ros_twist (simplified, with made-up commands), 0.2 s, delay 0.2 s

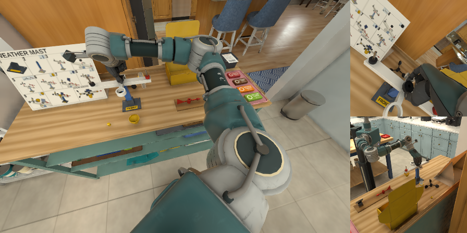R 626 -175 193, 1 0 -100, 90 -44 1, 12, tips 8 29 123, 17 68 125, 7 45 63, -10 43 56, -22 41 51. Base. Head -44 56. Camera 107 -52 556, 40 -38 -83, -69 -73 0

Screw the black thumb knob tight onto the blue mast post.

twist: {linear: {x: 0.005, y: 0.002, z: -0.005}, angular: {x: -0.01, y: 0.01, z: -0.16}}
gripper: {position: 0.000}
thumb: {thumb_x: 0.000, thumb_y: 0.000, thumb_z: 0.000}
index: {index_x: 0.002, index_y: -0.016, index_z: -0.010}
middle: {middle_x: 0.000, middle_y: 0.000, middle_z: 0.000}
ring: {ring_x: 0.000, ring_y: 0.000, ring_z: 0.000}
little: {little_x: 0.000, little_y: 0.000, little_z: 0.000}
cmd_vel: {linear: {x: 0.000, y: 0.000}, angular: {z: 0.01}}
head: {pan: 0.00, tilt: 0.00}
